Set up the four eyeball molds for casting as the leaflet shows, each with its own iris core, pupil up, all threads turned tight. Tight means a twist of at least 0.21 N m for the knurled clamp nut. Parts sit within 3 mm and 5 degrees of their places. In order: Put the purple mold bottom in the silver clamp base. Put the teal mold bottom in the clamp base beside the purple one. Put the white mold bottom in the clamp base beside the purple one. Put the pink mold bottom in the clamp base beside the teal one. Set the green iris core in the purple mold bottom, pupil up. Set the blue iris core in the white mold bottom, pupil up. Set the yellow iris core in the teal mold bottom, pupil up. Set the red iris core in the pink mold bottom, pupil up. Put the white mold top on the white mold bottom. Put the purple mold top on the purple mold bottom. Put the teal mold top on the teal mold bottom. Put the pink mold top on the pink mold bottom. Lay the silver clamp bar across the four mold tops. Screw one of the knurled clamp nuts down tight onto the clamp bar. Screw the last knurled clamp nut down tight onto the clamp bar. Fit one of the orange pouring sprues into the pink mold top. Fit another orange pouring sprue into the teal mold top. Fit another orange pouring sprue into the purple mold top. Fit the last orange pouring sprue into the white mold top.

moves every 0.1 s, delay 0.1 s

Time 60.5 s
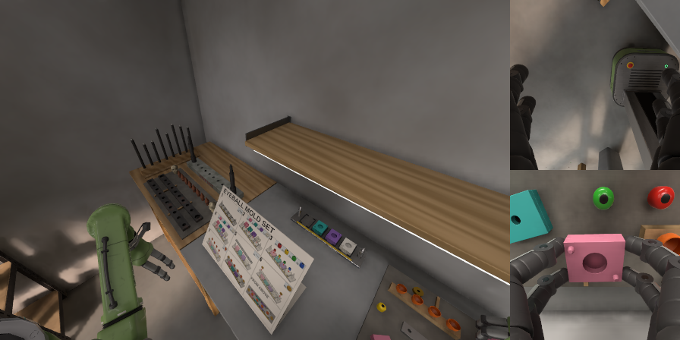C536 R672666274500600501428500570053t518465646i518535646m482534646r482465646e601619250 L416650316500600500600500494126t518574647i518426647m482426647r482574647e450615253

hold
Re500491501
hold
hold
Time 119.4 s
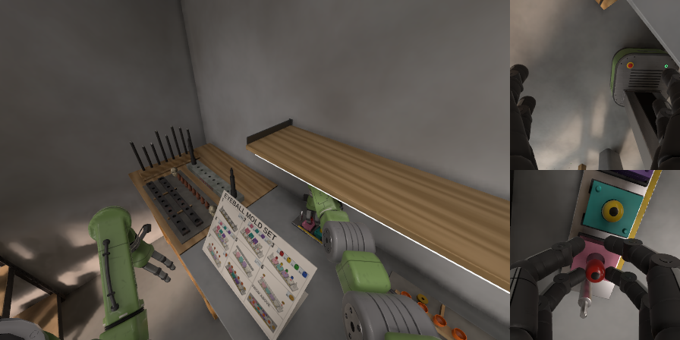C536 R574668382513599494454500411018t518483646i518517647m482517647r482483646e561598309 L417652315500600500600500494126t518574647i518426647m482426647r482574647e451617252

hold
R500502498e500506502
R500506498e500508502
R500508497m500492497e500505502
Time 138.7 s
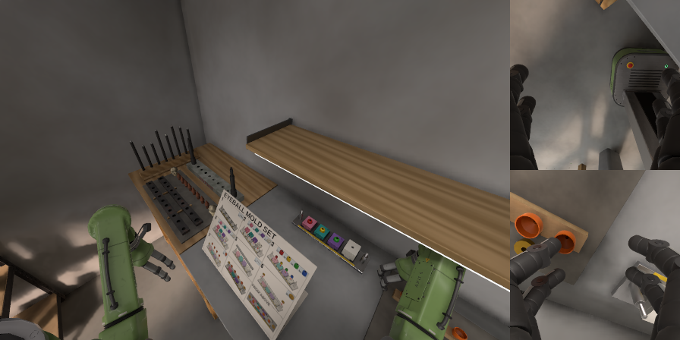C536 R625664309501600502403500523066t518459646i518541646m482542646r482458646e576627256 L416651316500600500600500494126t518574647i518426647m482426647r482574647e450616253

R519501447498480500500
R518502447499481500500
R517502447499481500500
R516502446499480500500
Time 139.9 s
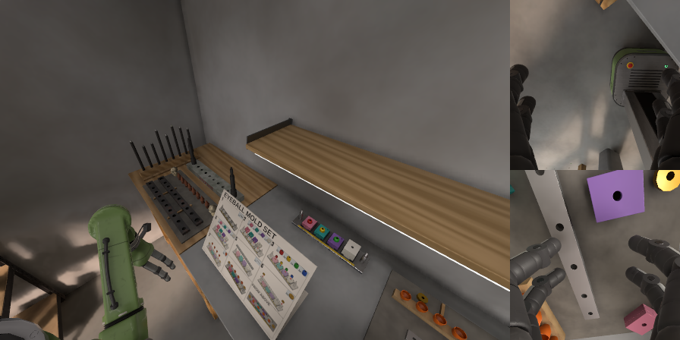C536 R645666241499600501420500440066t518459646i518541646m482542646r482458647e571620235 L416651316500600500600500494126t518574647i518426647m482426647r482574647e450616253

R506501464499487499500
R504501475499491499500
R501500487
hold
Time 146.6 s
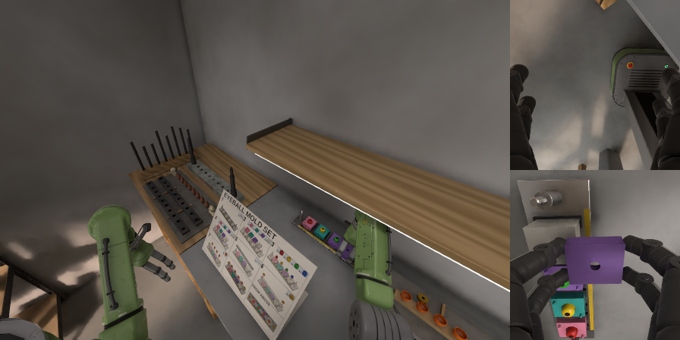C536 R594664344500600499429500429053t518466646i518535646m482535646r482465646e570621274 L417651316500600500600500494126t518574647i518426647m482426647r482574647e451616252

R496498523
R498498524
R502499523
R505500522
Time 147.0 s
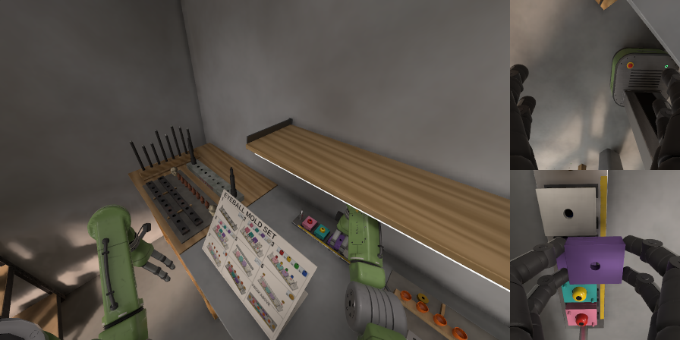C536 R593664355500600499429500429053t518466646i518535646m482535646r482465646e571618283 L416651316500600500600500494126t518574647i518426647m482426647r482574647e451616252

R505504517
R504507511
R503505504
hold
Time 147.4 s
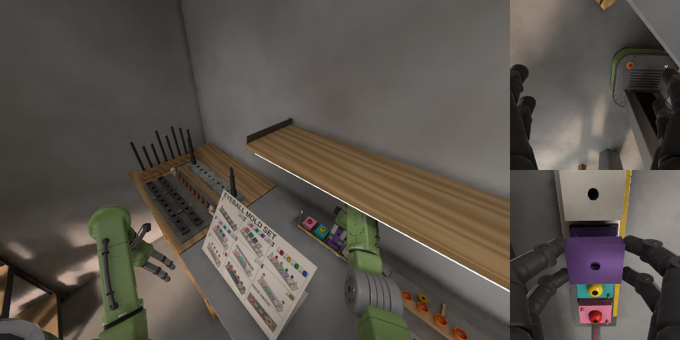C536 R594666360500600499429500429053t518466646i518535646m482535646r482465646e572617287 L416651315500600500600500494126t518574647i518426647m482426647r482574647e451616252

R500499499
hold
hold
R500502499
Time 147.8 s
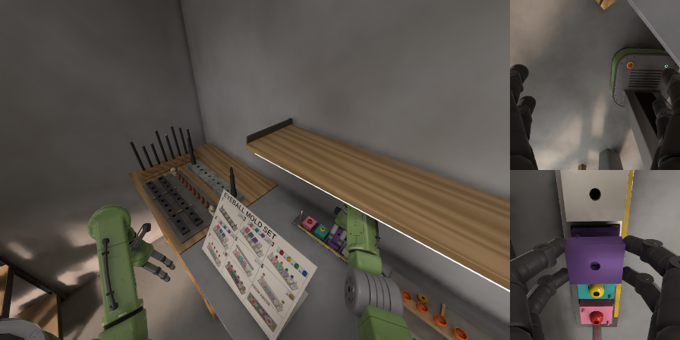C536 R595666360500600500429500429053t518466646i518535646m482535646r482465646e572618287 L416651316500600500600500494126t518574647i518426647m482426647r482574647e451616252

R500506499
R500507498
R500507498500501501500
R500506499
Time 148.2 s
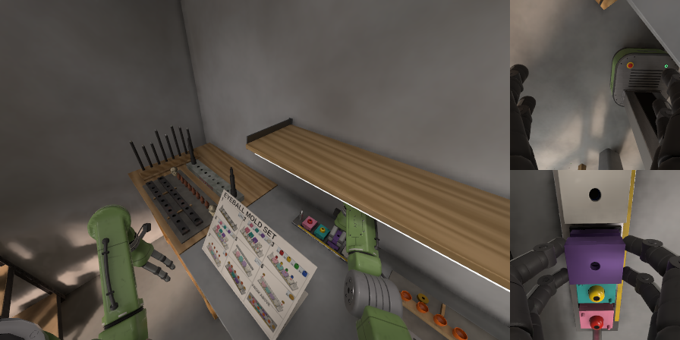C536 R595669360500600500429500430053t518466646i518535646m482535646r482465646e572619287 L416651316500600500600500494126t518574647i518426647m482426647r482574647e451616252

R500505499
R500503499
hold
hold
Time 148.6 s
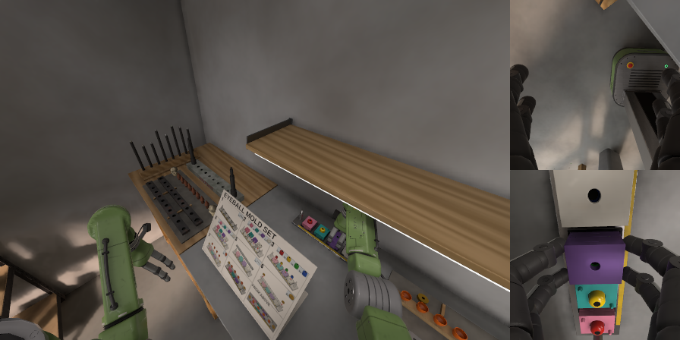C536 R595671360499600500429500430054t518465646i518535646m482535646r482465646e572619287 L416651316500600500600500494126t518574647i518426647m482426647r482574647e451616252

Rt500506499i500490498m500491498r500509498
Rt500502500i500497500m500497500r500503500
Rt500499500i500501500m500501500r500499500
Rt500499500i500501500m500501500r500499500
Rt500498500i500502500m500502500r500498500
Rt500498500i500502500m500502500r500498500
Rt500497500i500503500m500503500r500497500
Ri500502500m500502500r500498500
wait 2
R500497498
R503491496500501500500
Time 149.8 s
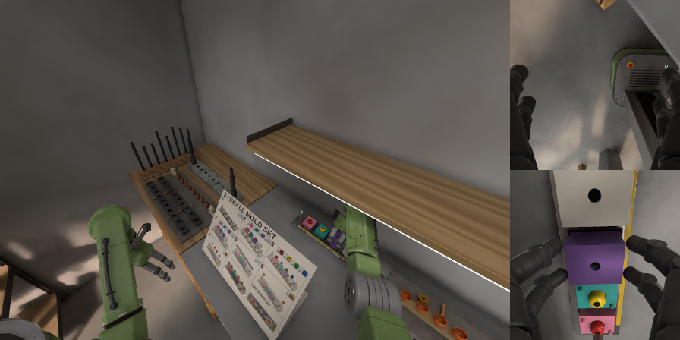C536 R595671360499600500429499430062t518461646i518539646m482539646r482461646e572619287 L416651316500600500600500494126t518574647i518426647m482426647r482574647e451616252

R507485492500502500500
R518487481500507500500
R530493470500511500500t500498500i500503500m500503500r500497500
R537498462500514500500
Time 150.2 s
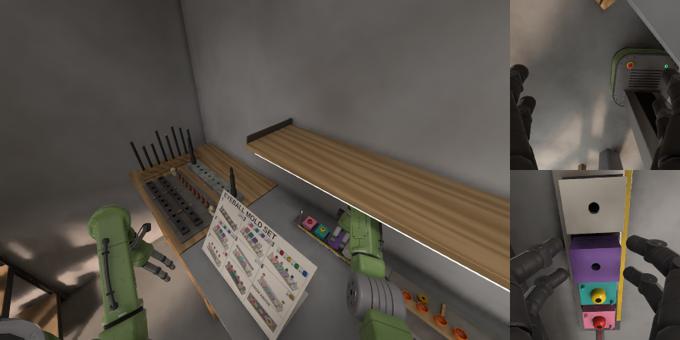C536 R600666355499600500424500435062t518461646i518539646m482539646r482461646e575620282 L417651315500600500600500494126t518574647i518426647m482426647r482574647e451616252

R539500459499514500500i500502500
R540500458499515500500
R539499458499515500500
R538500458499515500500
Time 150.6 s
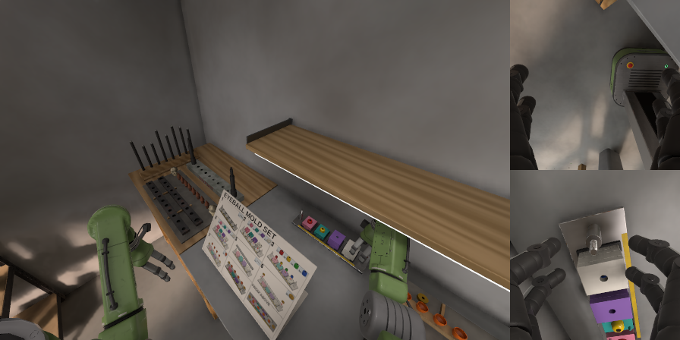C536 R614666341499600501414500449066t518459646i518541646m482541646r482459646e578622275 L416651316500600500600500494126t518574647i518426647m482426647r482574647e450616253

R538500457499515500500
R537500457499515500500
R536499456499515499500
R535499456499515499500
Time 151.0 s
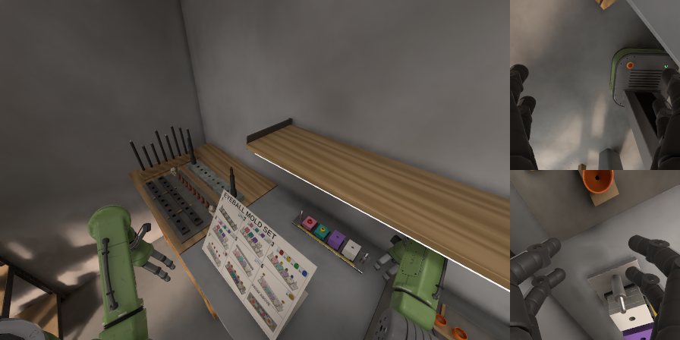C536 R630666323499600500405499469066t518459646i518541646m482541646r482459646e583624266 L416651316500600500600500494126t518574647i518426647m482426647r482574647e451616253

R535500455500515500500
R534500455500514500500
R534499454499514499500
R533499454499515499500
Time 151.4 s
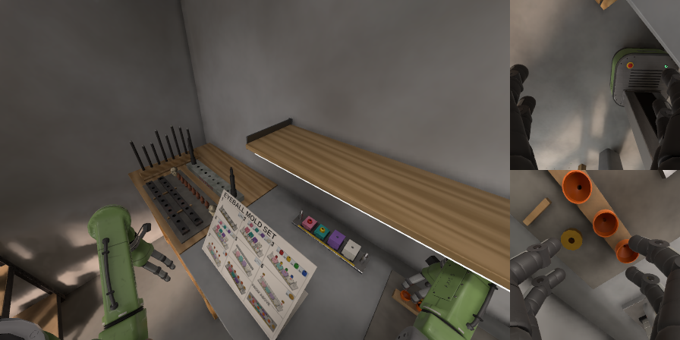C536 R647666303499600501400499493066t518459646i518541646m482541646r482459646e588624257 L416651316500600500600500494126t518574647i518426647m482426647r482574647e450616253

R532499453499515500500
R531499453499515500500
R530499452500515499500
R530500452500515499500
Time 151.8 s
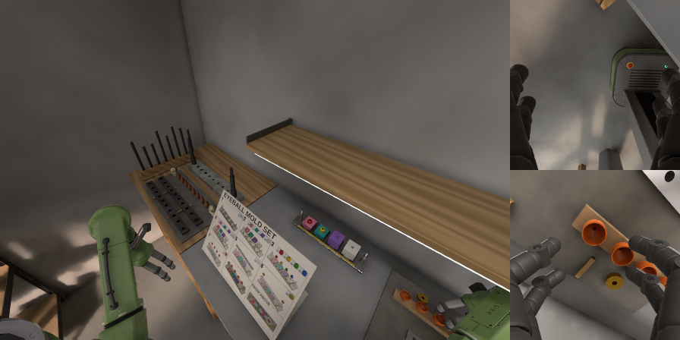C536 R659666286499600500401499512066t518459646i518541646m482541646r482459646e593624253 L416651316500600500600500494126t518574647i518426647m482426647r482574647e450616253

R529499452499515499500
R529499451499515499500
R527499451500514499500
R525499454500513500500
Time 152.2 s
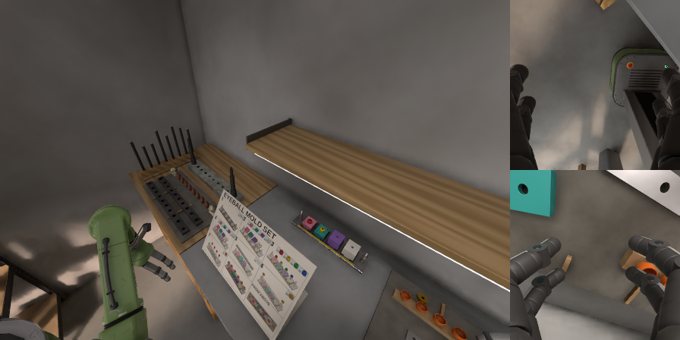C536 R673666264500600500407500536066t518459646i518541646m482541646r482459646e602622245 L416651316500600500600500494126t518574647i518426647m482426647r482574647e450616253

R522499458499512500500
R517499468499510499500
R511499478500507499500
R504498488
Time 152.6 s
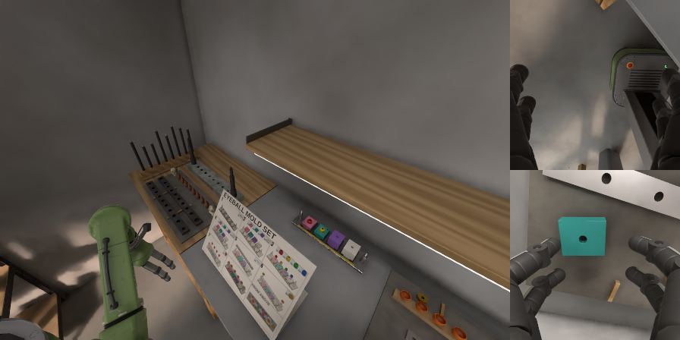C536 R681667250499600500413499549066t518459646i518541646m482541646r482459646e607621241 L416651316500600500600500494126t518574647i518426647m482426647r482574647e450616253

hold
hold
hold
hold
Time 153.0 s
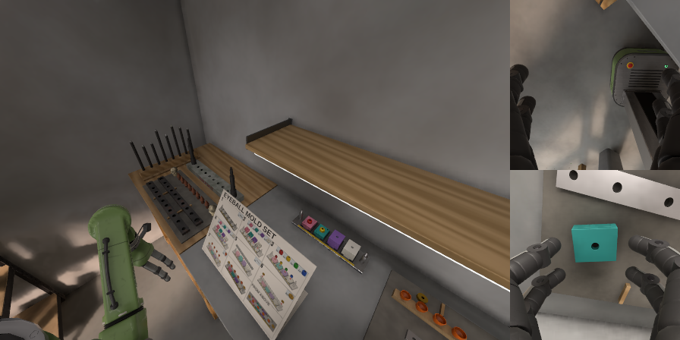C536 R683666247500600500414499551066t518459646i518541646m482541646r482459646e608620239 L416651316500600500600500494126t518574647i518426647m482426647r482574647e450616253

hold
hold
R499499500
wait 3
R499506499
R499514499
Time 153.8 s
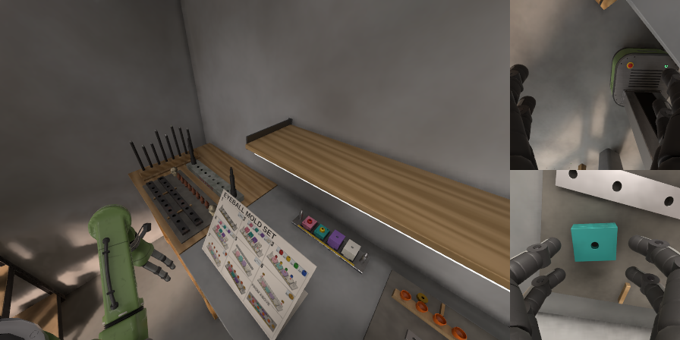C536 R683666247500600500414500551066t518459646i518541646m482541646r482459646e608621240 L416651316500600500600500494126t518574647i518426647m482426647r482574647e450616253

R499519500
R499519500
R499516500500499499500
R499513499
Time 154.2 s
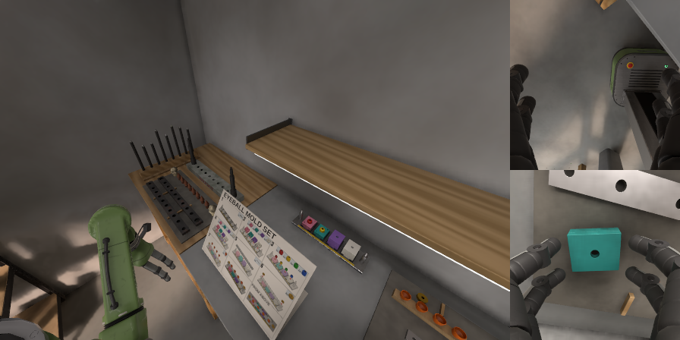C536 R683674247499600500414499551066t518459646i518541646m482541646r482459646e608623240 L416651316500600500600500494126t518574647i518426647m482426647r482574647e450616253

R498507499
R498502499
hold
Rt500503500i500497500m500497500r500503500
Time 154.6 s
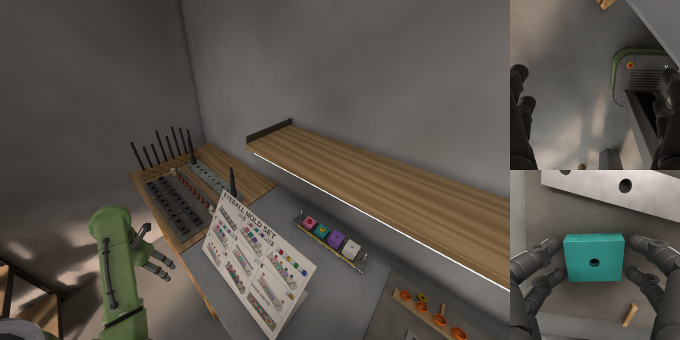C536 R683677247500600500414500551066t518459646i518541646m482541646r482459646e607625240 L416651316500600500600500494126t518574647i518426647m482426647r482574647e450616253

Rt500505500i500495500m500495500r500505500
Rt500505500
Rt500505500i500495500m500495500r500505500
Rt500501500i500499500m500498500r500502500
Rt500507499i500489499m500489499r500511499
Rt500516497i500477495m500477495r500523495
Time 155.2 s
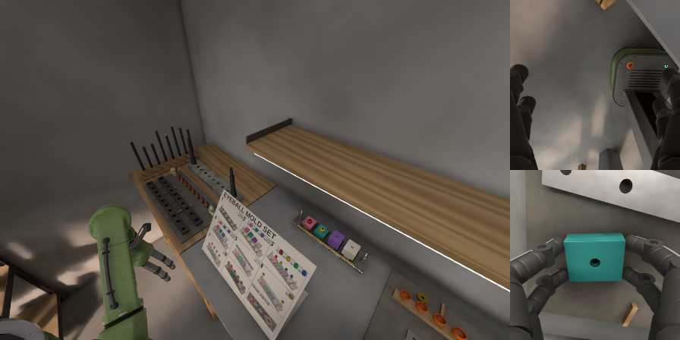C536 R683677247500600500414500551054t518465646i518535646m482535646r482465646e607625240 L416651316500600500600500494126t518574647i518426647m482426647r482574647e450616253

Rt500521494i500469491m500470491r500530491
Rt500518496i500474493m500475493r500526493
R499499499t500514497i500479495m500479495r500521495
Rt500511497i500483496m500483496r500517496
Rt500509498i500485497m500486497r500514497
Rt500508499i500487498m500488498r500513498
Ri500488498r500512498
Rr500513498
R499493499
R499486499
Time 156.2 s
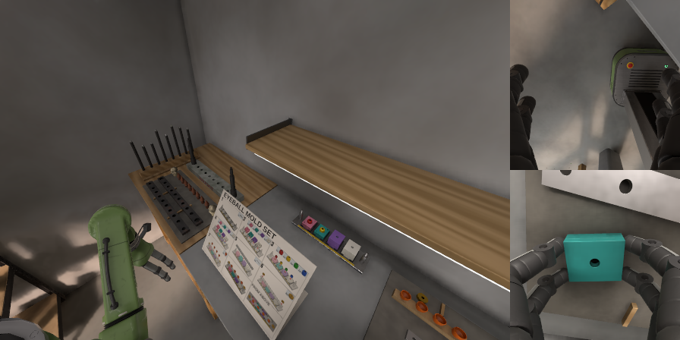C536 R683677247500600500414500551053t518465646i518534646m482534646r482465646e607625239 L416651316500600500600500494126t518574647i518426647m482426647r482574647e450616253

R499479500
R499477500
R499478500
R499484499
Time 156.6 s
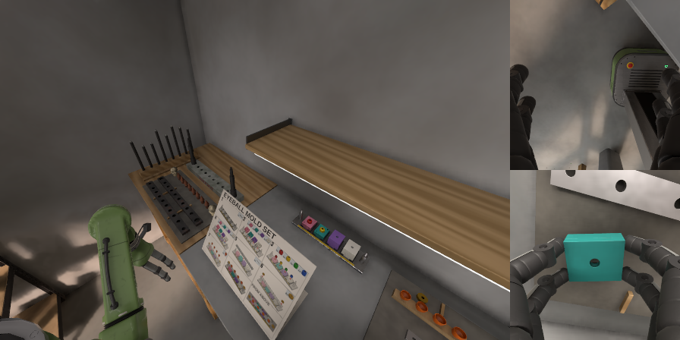C536 R683670247501600500414500551053t518465646i518534646m482534646r482465646e607622240 L416651316500600500600500494126t518574647i518426647m482426647r482574647e450616253

R499491499
hold
hold
hold
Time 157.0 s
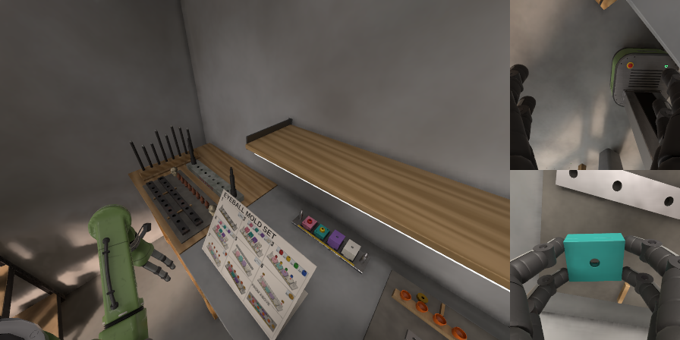C536 R683666247500600500414500551053t518465646i518534646m482534646r482465646e608621240 L416651316500600500600500494126t518574647i518426647m482426647r482574647e450616253

R491498506500498500500
R482498514500495500500
R472498524500492500500
R465498532500489500500
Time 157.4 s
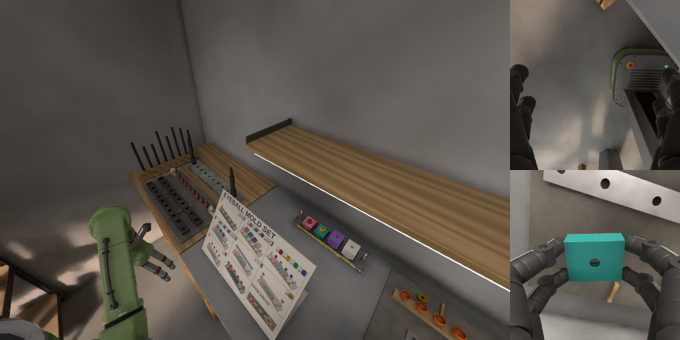C536 R676666253501600500411500545053t518465646i518534646m482534646r482465646e602623242 L416651316500600500600500494126t518574647i518426647m482426647r482574647e450616253

R460498537500488501500
R458498538500487501500
R457498540500487501500
R458499540500487501500
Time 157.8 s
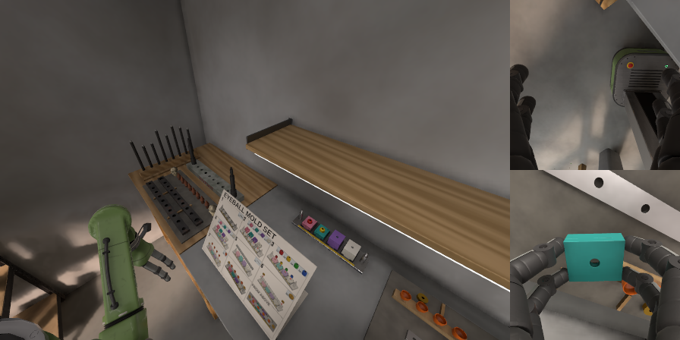C536 R660665269501600500404501528053t518465646i518534646m482534646r482465646e590626246 L416651316500600500600500494126t518574647i518426647m482426647r482574647e450616253

R458499540501487501500
R458498540501487501500
R458498540501487501500
R458498541500486501500
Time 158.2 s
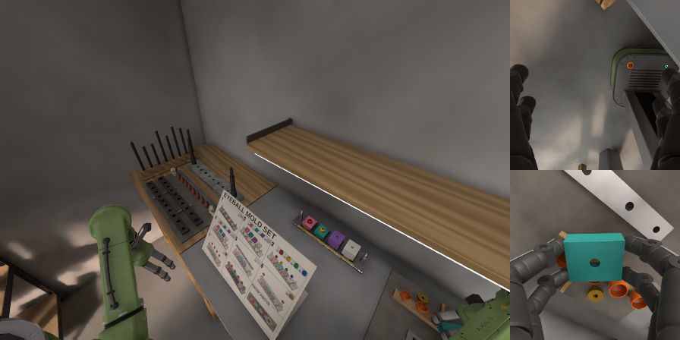C536 R645665284501600500401501512053t518465646i518534646m482534646r482465646e582627248 L416651316500600500600500494126t518574647i518426647m482426647r482574647e450616253

R459498541500486501500
R460498541501487501500
R459498541501487501500
R459498541501487501500
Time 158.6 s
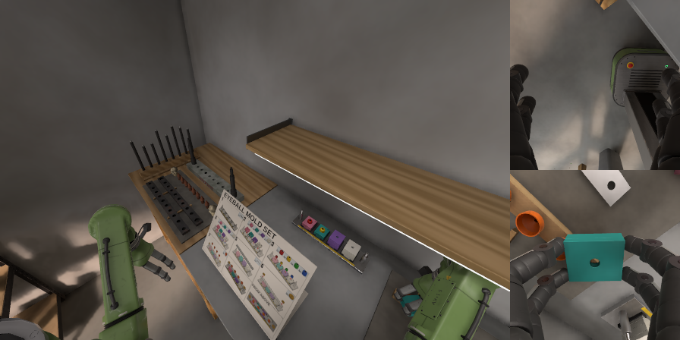C536 R626664303500600500400500490053t518465646i518534646m482534646r482465646e574627252 L416651316500600500600500494126t518574647i518426647m482426647r482574647e450616253

R461498541501487501500
R462499542501487501500
R462499543501487500500
R462499544501487500500
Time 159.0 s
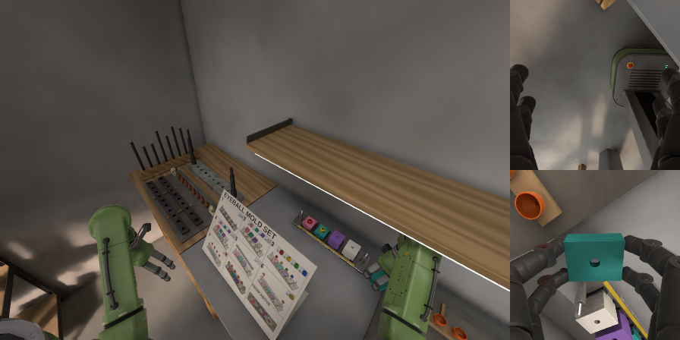C536 R609664320500600500404500472053t518465646i518534646m482534646r482465646e571627259 L416651316500600500600500494126t518574647i518426647m482426647r482574647e451616253

R463498544501487501500
R464499544501487501500
R465499545501487500500
R467499546501487500500
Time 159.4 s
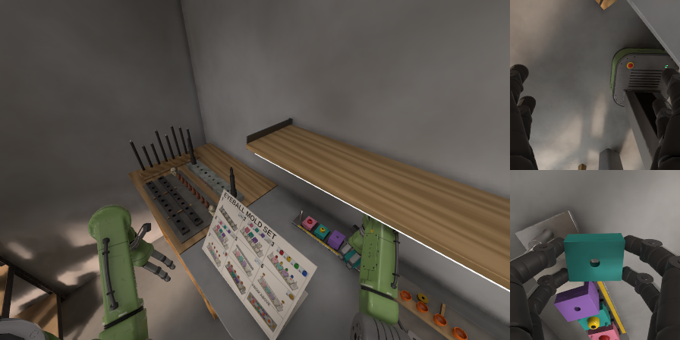C536 R596664337500600500410500456053t518465646i518534646m482534646r482465646e569626267 L417651316500600500600500494126t518574647i518426647m482426647r482574647e451616253

R471498543502488501500
R476498539502489501500
R483499532501491500500
R488499527501493500500
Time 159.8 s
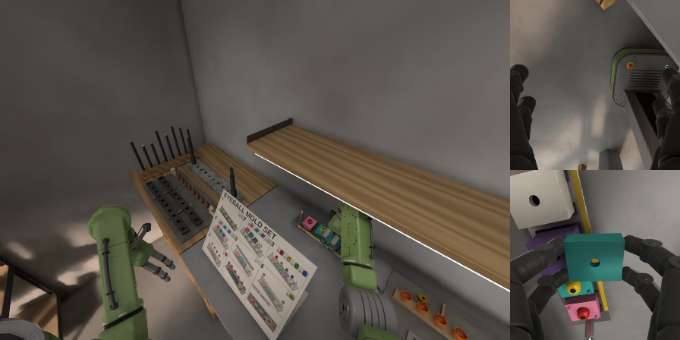C536 R583664355500600500420500441053t518465646i518534646m482534646r482465646e567621283 L417651316500600500600500494126t518574647i518426647m482426647r482574647e451616252

R493498524502494500500
R496498524502495500500
R500499524501494500500
R503500524501494500500
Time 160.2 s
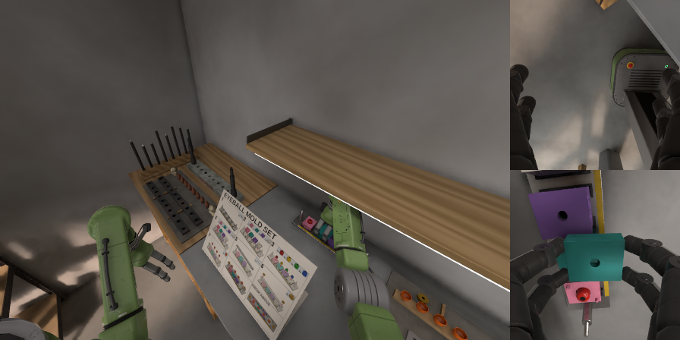C536 R581664366500600500425500434053t518465646i518534646m482534646r482465646e567617292 L417651316500600500600500494126t518574647i518426647m482426647r482574647e451616252

R505503519501495500500
R504507513501497500500
R503505506
R502501501
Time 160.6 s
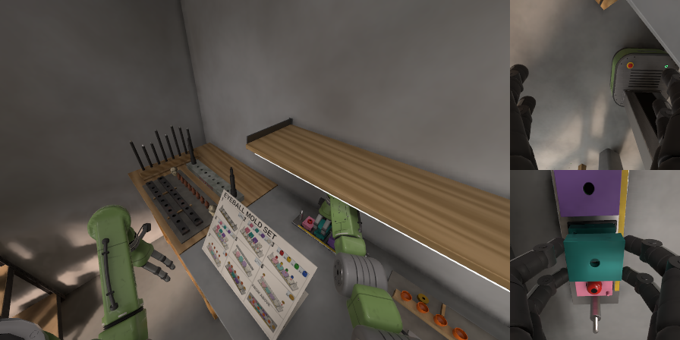C536 R582666372500600500428500430053t518465646i518534646m482534646r482465646e568614296 L416651315500600500600500494126t518574647i518426647m482426647r482574647e451616252

hold
R501499498501500500500
hold
R500499499
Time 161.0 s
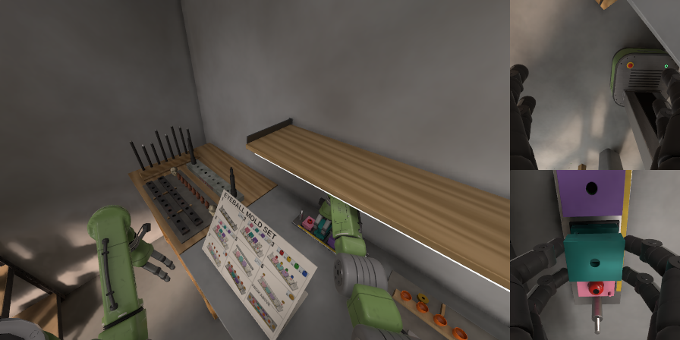C536 R582666372499600501428500430053t518465646i518534646m482534646r482465646e568615297 L416651315500600500600500494126t518574647i518426647m482426647r482574647e451616252

hold
R500502499
R500505499
R500507499
R500507499499500499500
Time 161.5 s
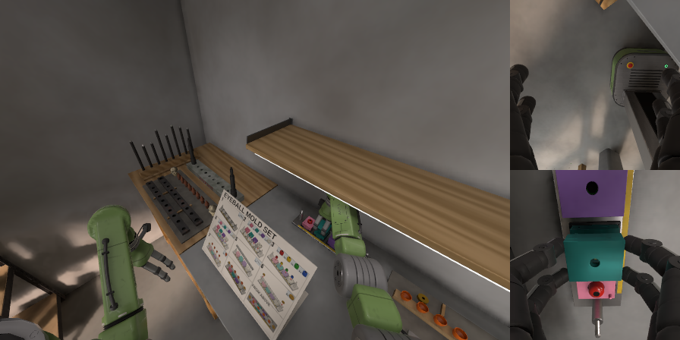C536 R582668372500600501428500430053t518465646i518534646m482534646r482465646e568615296 L417651315500600500600500494126t518574647i518426647m482426647r482574647e451616252

R500506499
R500504499
R500503499
hold
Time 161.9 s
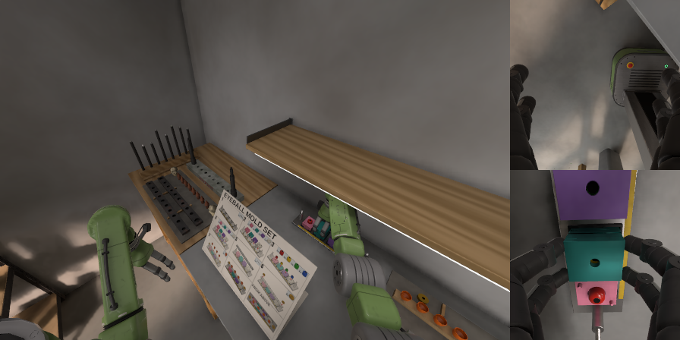C536 R582670372500600500429500430053t518465646i518534646m482534646r482465646e568615297 L417651315500600500600500494126t518574647i518426647m482426647r482574647e451616252

hold
hold
hold
R500500498
hold
R501500498
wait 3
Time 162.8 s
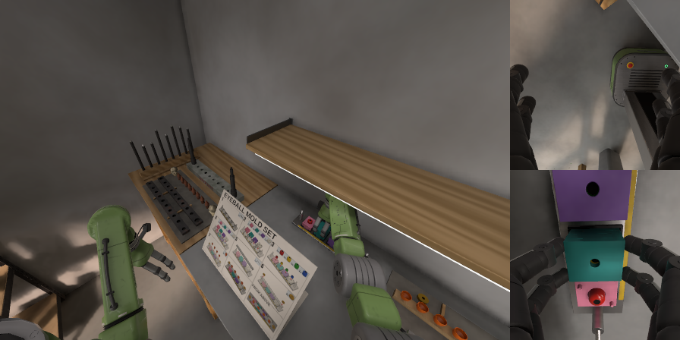C536 R583671372500600500428500430055t518464646i518535646m482535646r482464646e568616297 L417651315500600500600500494126t518574647i518426647m482426647r482574647e451616252

Rt500504499i500494499m500494499r500506499
Rt500499500i500499500m500499500r500501500
Ri500501500m500501500r500499500
Rt500499500i500502500m500502500r500499500
Rt500498500i500502500m500502500r500498500
Rt500497500i500503500m500503500r500497500
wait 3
R500498499i500501500
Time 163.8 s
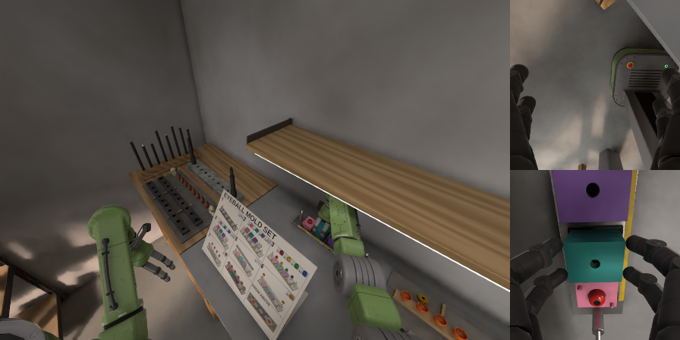C536 R583671372500600500428500430062t518461646i518539646m482539646r482461646e568616296 L416651315500600500600500494126t518574647i518426647m482426647r482574647e451616252

R500494497500499500500
R501487494500497500500
R503485486500494500500
R505488476500489500500
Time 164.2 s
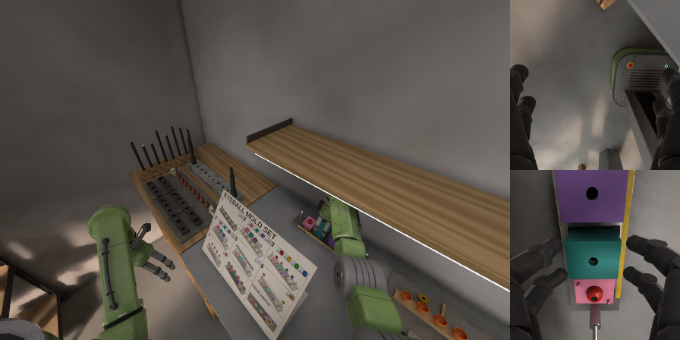C536 R583668371500600500431501428063t518461647i518539646m482539646r482461646e568616296 L416651315500600500600500494126t518574647i518426647m482426647r482574647e451616252

R507492468500484500500t500498500i500502500m500503500r500498500
R509494464500482500500
R509496463499481500500i500502500
R509498463499481500500
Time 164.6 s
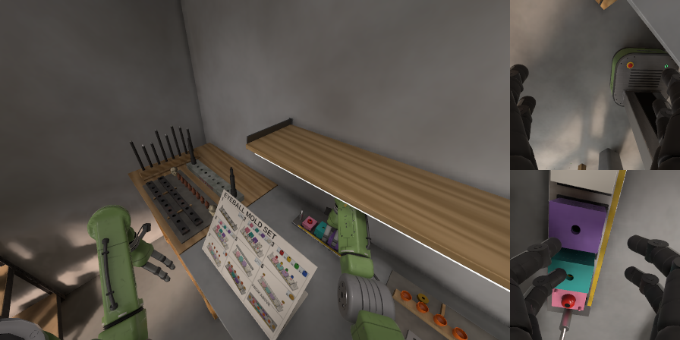C536 R586664358501600501448502414065t518459647i518541646m482541646r482459646e568620286 L416651315500600500600500494126t518574647i518426647m482426647r482574647e451616252

R509499464499481500500
R508499466498482500500
R507499472498486500500
R504499479499490500500
